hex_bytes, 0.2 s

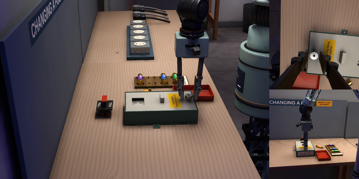R 203 662 1355, 0 100 0, -100 0 3, 40. Camera 756, -1 43 90, 100 2 0

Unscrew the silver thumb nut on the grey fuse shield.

80180180A8037FEB8DC61
